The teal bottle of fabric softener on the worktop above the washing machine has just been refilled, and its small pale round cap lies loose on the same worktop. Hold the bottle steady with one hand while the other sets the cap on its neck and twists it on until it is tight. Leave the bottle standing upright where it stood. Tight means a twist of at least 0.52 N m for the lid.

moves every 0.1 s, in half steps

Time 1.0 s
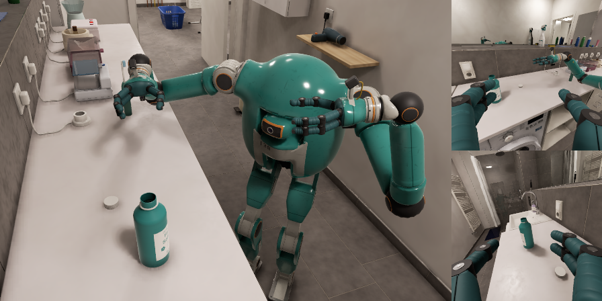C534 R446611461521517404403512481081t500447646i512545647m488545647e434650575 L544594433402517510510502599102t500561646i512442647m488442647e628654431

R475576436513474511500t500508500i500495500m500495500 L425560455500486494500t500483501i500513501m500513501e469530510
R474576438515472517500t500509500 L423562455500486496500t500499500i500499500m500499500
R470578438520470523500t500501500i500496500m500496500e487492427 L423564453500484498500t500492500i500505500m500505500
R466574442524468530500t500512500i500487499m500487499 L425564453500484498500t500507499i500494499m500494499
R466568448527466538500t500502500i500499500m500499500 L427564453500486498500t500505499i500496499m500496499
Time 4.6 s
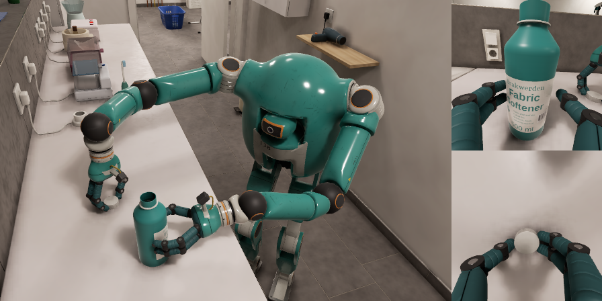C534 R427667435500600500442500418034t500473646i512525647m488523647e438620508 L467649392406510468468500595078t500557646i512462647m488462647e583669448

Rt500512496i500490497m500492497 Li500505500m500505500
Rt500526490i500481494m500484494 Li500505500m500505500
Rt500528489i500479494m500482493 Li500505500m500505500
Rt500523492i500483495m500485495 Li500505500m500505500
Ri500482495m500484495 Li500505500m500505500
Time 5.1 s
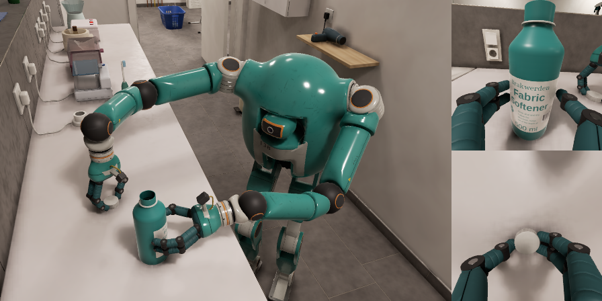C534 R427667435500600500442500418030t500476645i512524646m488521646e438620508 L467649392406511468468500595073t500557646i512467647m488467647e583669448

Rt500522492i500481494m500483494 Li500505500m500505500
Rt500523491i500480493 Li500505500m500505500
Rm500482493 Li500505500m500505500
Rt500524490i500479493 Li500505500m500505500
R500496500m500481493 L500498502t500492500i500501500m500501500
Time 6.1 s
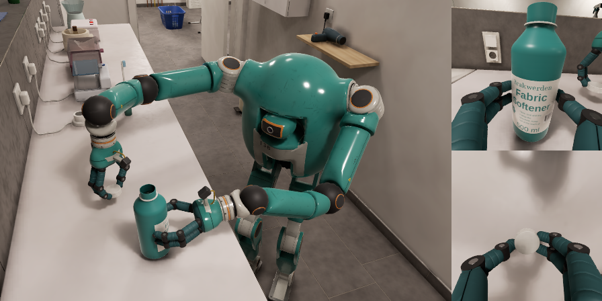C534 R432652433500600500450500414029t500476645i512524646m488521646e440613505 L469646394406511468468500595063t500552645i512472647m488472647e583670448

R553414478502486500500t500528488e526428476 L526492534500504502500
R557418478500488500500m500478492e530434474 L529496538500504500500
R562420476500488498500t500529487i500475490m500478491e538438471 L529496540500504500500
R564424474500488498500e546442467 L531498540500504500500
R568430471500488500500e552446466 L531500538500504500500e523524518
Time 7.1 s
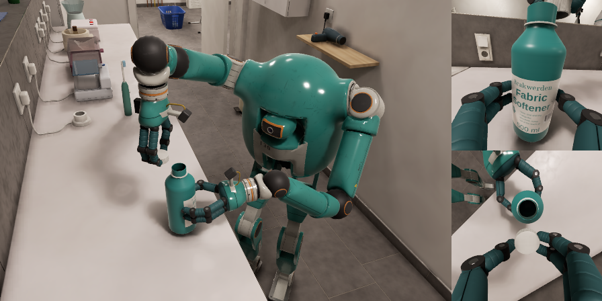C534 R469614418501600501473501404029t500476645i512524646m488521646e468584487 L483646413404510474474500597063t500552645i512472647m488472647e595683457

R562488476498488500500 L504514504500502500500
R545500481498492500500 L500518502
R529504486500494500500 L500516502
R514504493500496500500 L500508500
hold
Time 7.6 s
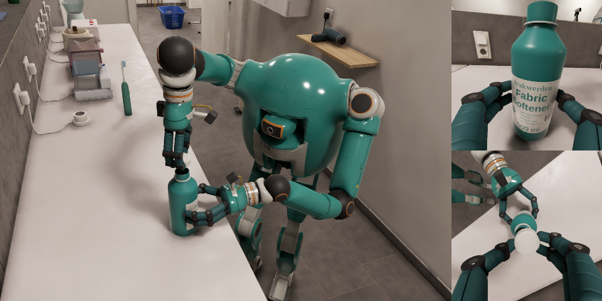C534 R481613413500600500481500402029t500476645i512524646m488521646e478583482 L483650414404510475475500597063t500552645i512472647m488472647e597684457

hold
hold
R500502500
R500506504
R499514510
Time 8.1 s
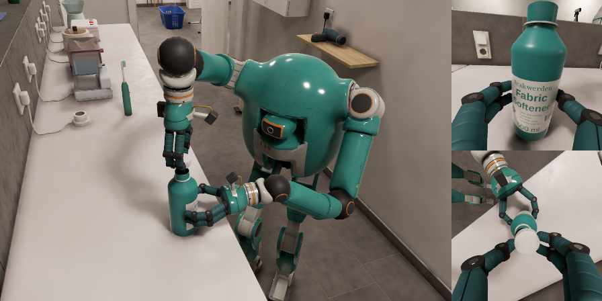C534 R481614414500600500481500402029t500476645i512524646m488521646e476584483 L483650414404510475475500597063t500552645i512472647m488472647e597684457

R497520510
R497524508
R500524504
R500518500
R500514500
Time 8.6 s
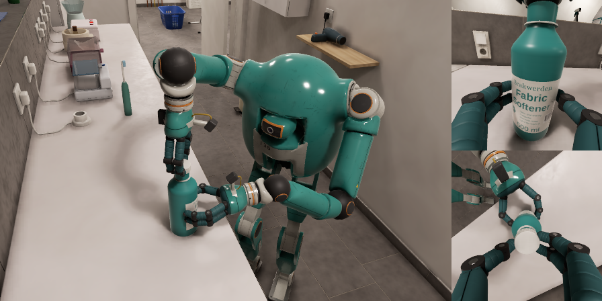C534 R480620416500600500481500402029t500476645i512524646m488521646e469587485 L483650414404510475475500597063t500552645i512472647m488472647e597684457

R500512500
R500512500
R500512498
hold
R500502500
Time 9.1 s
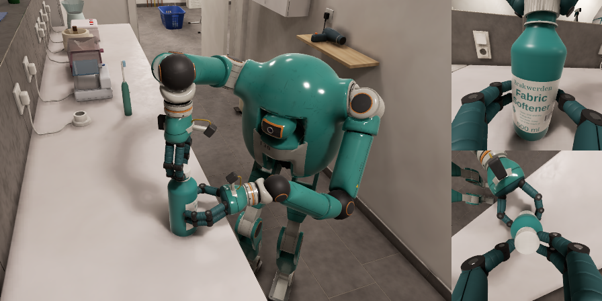C534 R480622416500600500481500402029t500476645i512523646m488521646e468588485 L483650414404510475475500597063t500552645i512472647m488472647e597684457

L500502500
hold
R500500500500504500500
R502502500500520500500
R502502500500538500500
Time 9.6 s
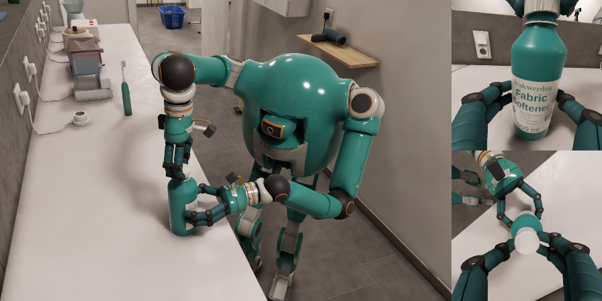C534 R480623416500600500474500403029t500476645i512523646m488521646e467588485 L483650414404510475475500597063t500552645i512472647m488472647e597684457

R502502500500562500500
R502502502500580500500
R502504502500586500500
R502504502500588498500
R502502500502588498500
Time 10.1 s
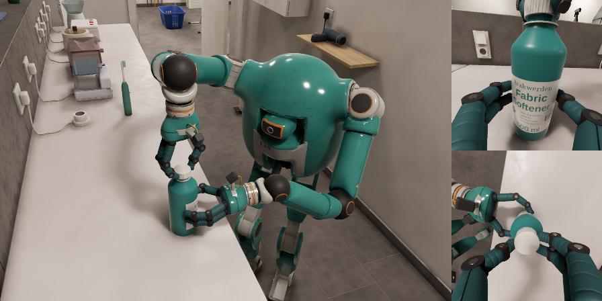C534 R480623416500600499417500444029t500476645i512523646m488521646e466588486 L483650414404510475475500597063t500552645i512472647m488472647e597684457

R502502500502588498500
R504502498500590500500
R504502498500588500500
R504502498500588498500
R504502498500588498500
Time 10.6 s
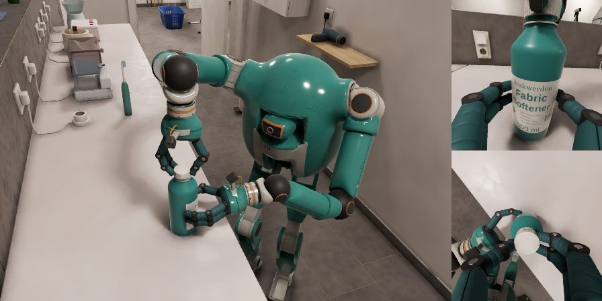C534 R481623416500600500403500523029t500476645i512523646m488521646e467588486 L483650414404510475475500597063t500552645i512472647m488472647e597684457

R504500498500590498500
R504500496500588498500
R502502496498588500500
R502502496498588500500i500474489m500479492
R502502496500588498500
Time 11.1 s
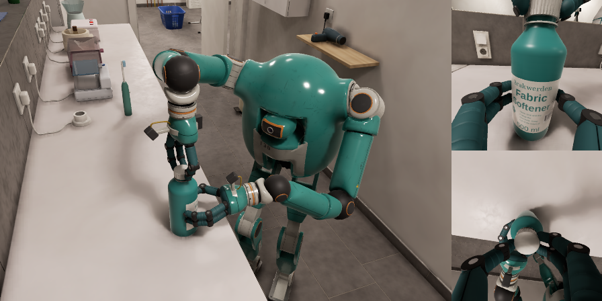C534 R481623416499600500452500588029t500476645i512523646m488521646e468587486 L483650414404510475475500597063t500552645i512472647m488472647e597684457

R502502496500588498500
R502500496498588500500
R500502496498590500500
R498502496498590500500
R498502496500590500500
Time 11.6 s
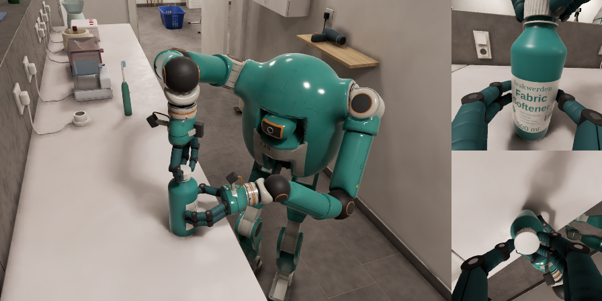C534 R482623415499600500534500594029t500476645i512523645m488521646e469586485 L483650414404510475475500597063t500552645i512472647m488472647e597684457

R498502496500588500500
R498502496498586500500
R498502498498584500500
R498502498498578500500
R496502498500570500500
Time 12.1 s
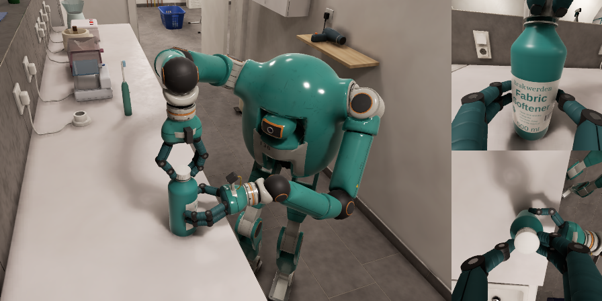C534 R481623415500600500591500542029t500476645i512523645m488521646e470585485 L483650414404510475475500597063t500552645i512472647m488472647e597684457

R496502498500560500500
R498500498500550500500
R500502498498544500500
R500502500498538500500
R498502500500532500500
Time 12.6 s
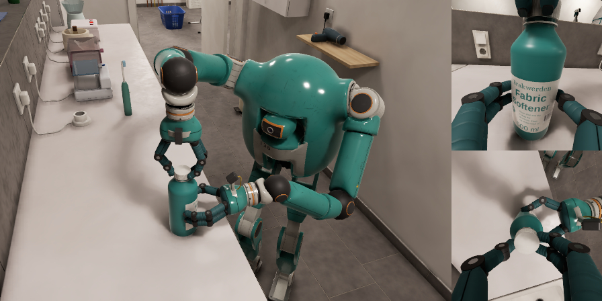C534 R481623415500600500600500497029t500476645i512523645m488520646e469585486 L483650414404510476475500597062t500551645i512472647m488472647e597684457

R498502498500530500500 Li500530489m500529489
R500502498500524500500
R500502500500518500500
R498502500500512500500
R498502500500512500500m500482493
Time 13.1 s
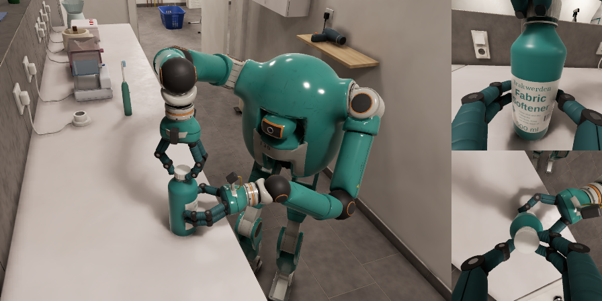C534 R480624415500600500598500480028t500476645i512523645m488519645e469585486 L483650414403510476476500597062t500551645i512472647m488472647e597684457

R500502498500512500500
R500502498500512502500
R500502500500512502500
R500500500500498498500 L500500500500500500500
hold
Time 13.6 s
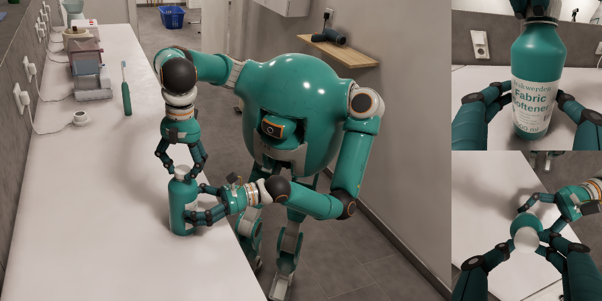C534 R480624415500600500597500476028t500476645i512523646m488519645e469585486 L483650414403510478478500597062t500551645i512472647m488472647e598683456

R500500498500500500500
hold
hold
R500500500500498500500t500517494i500485495m500490497
R500500500500496500500t500502500i500498500m500499500
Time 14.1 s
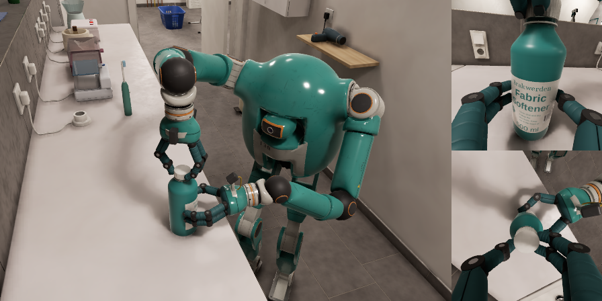C534 R480624414500600500598500479028t500476645i512523646m488518645e469585486 L483650414403510478477500597062t500551645i512472647m488472647e598683456

R500500500500498500500t500499500i500501500m500501500
Rt500497500i500502500m500502500
R500494500496500500500t500497500i500503500m500503500
R500484502492500503500t500493500i500507500m500511500 L500498498
R500472506488500503500t500483500i500516500m500519500 L500490498
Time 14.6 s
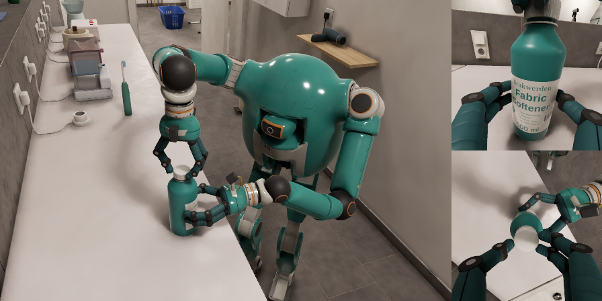C534 R480622414500600497598500480037t500471645i512527646m488523646e468584487 L483650414403510477477500597062t500551645i512472647m488472647e597683456

R503466510484502503500t500484500m500520500 L498480496
R505460518478500504500t500489500i500512500 L489476487500498500500
R506454526474500504500m500507500 L480484473500496500500
R504456534474500504500 L467490456500494502500
R507460538474500504500 L458496443500492502500
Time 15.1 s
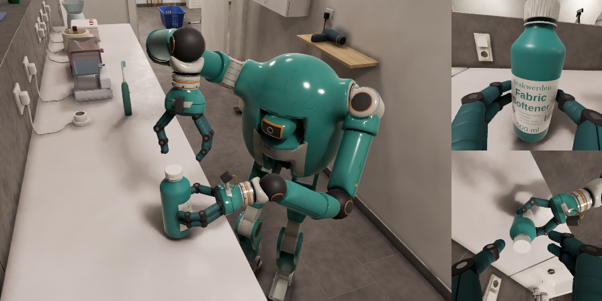C534 R481611420496597477598499480069t500456645i512543646m488542646e457578499 L479646408404510474474500597062t500551645i512472647m488472647e592679453

R509462539474500504500 L454498439500492500500
R509466539476500506500 L456500441500492500500
R508474536480500503500 L463500452500492500500
R506482526486500503500 L474504466500494500500e470480498
R503492514 L487510479
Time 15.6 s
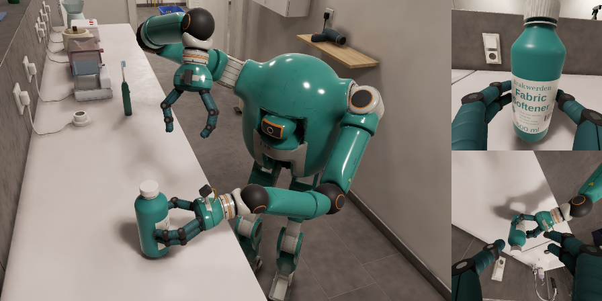C534 R483603429492590457598499480069t500456645i512543646m488542646e448575512 L468646393406510468468500595062t500551645i512472647m488472647e583670448

L493516490500498500500
L498516496
L500516502t500471497i500523492m500523492
L500510502t500490500i500508498m500508498
Lt500501500i500499500m500499500
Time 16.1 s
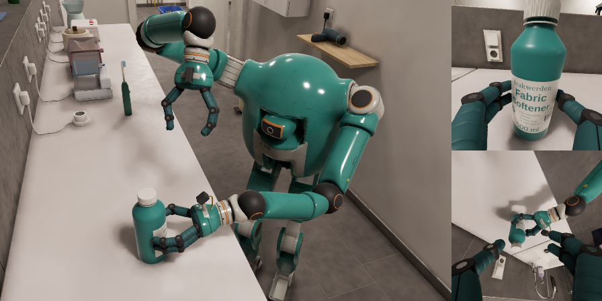C534 R483602429492590457598499480069t500456645i512543646m488542646e448575513 L467649392406510467467500594063t500552645i512471647m488472647e582670449

Lt500502500i500498500m500498500
Lt500503500i500497500m500497500
Lt500503500i500496500m500496500
Lt500510500i500480499m500480499
Lt500516500i500472499m500472499
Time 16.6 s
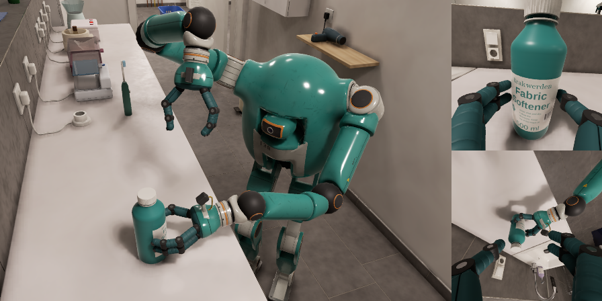C534 R483602429492590457598499480069t500456645i512543646m488542646e448575513 L467650392406510467467500594075t500557645i512465647m488465647e582670449

Lt500514501i500471499m500471499
Lt500506501
Lt500502501
Lt500498500i500497500m500497500
L508498501t500492500i500503500m500503500
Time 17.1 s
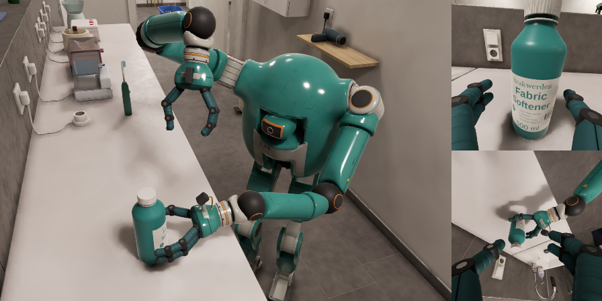C534 R483602429492590457598499480069t500456645i512543646m488542646e448575513 L467650392406510467467500594116t500570646i512436646m488437646e582670449

L521496507
L537494513
L551492518
L560488520
L564484520
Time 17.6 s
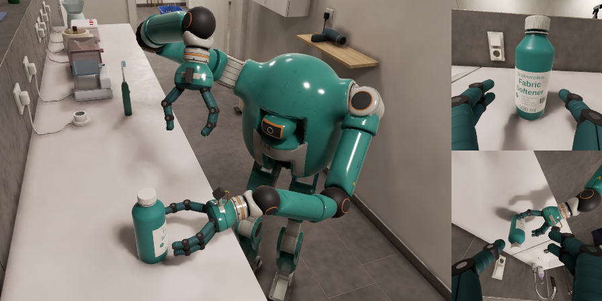C534 R483602429492590457598499480069t500456645i512543646m488542646e448575513 L478648396406510467467500594105t500562646i512440646m488440646e590676451

L562480522
L560476520
L551478518
L539482513e522510506
L525490508
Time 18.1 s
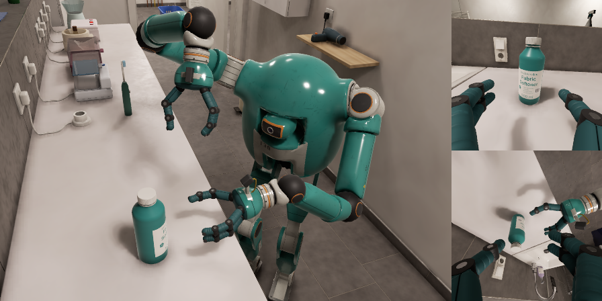C534 R483602429492590457598499480069t500456645i512543646m488542646e448575513 L493643401406510467467500594105t500562646i512440646m488440646e601681452

hold
hold
hold
hold
hold
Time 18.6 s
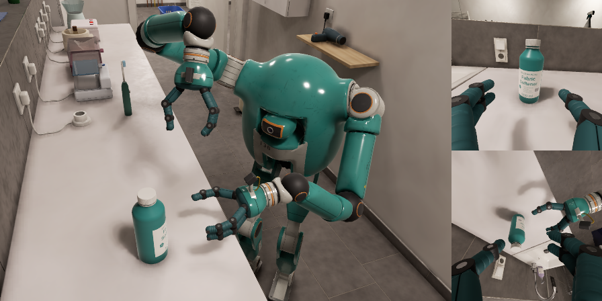C534 R483602429492590457598499480069t500456645i512543646m488542646e448575513 L494642402406510467467500594105t500562646i512440646m488440646e601681452

hold
hold
hold
hold
hold
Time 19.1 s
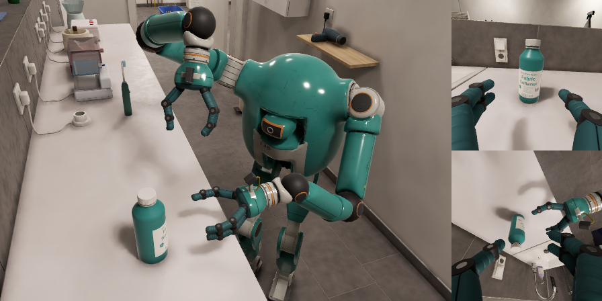C534 R483602429492590457598499480069t500456645i512543646m488542646e448575513 L494642402406510467467500594105t500562646i512440646m488440646e601681452

done
